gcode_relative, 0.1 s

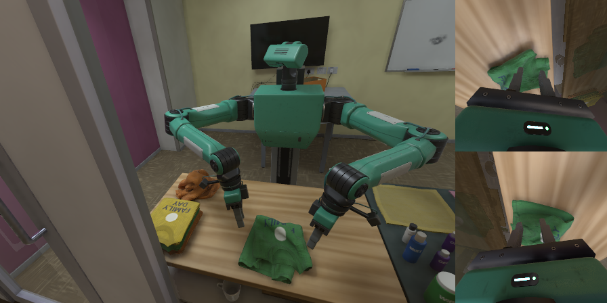R 693 -107 925, 16 23 -96, -95 -23 -21, 37. L 721 118 923, 12 -26 -96, 89 -40 22, 34. Base. Camera 1183 34 1458, -83 -28 -48, -28 96 -7

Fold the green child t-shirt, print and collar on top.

T1 G91 G1 X1.7 Y2.2 Z-1.7 A-1.2 B-0.6 C3.8 S36.8
T2 G91 G1 X0.9 Y0.1 Z-2.2 A1.4 B-0.8 C-3.1 S34.2
